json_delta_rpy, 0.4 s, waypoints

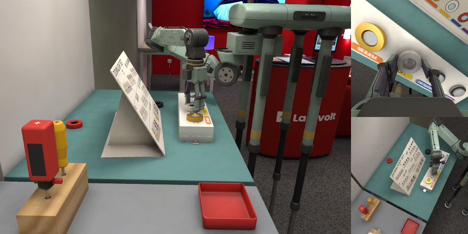R 398 250 86, 0 0 -100, 57 -82 0, 58. Base. Camera 479 1314 413, -1 -94 -34, -100 0 3

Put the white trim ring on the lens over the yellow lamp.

{"arm": {"position": {"x": -1.4, "y": -1.4, "z": -1.0}, "rotation": {"roll": -0.4, "pitch": 0.1, "yaw": -49.9}, "grip": 0.42}, "base": {"forward": 0.0, "left": -0.1, "turn_left": 0.0}}
